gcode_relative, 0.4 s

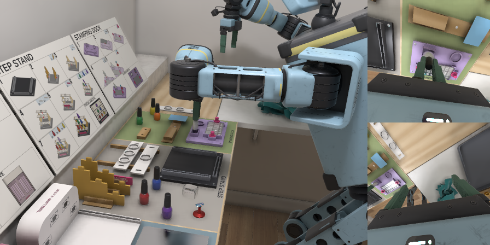R 528 -290 264, -1 0 -100, 0 -100 0, 110. L 483 76 88, 0 -1 -100, 30 -95 1, 17. Base. Camera -77 1273 622, 42 -82 -39, -88 -47 5

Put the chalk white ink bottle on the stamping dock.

T2 G91 G1 X0.2 Y0.8 Z-3.7 A0.0 B0.0 C0.2 S10.6
